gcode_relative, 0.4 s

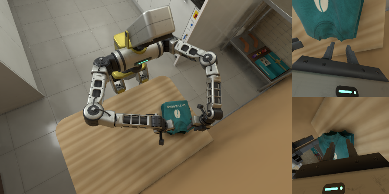R 521 -34 929, 27 46 -85, -27 -81 -53, 36. L 584 100 929, 5 -22 -97, 60 78 -14, 37. Base. Camera 543 -330 1768, -30 30 -91, 50 86 12

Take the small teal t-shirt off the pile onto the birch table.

T2 G91 G1 X-0.4 Y-1.0 Z-11.6 A0.6 B-0.4 C1.4 S34.1
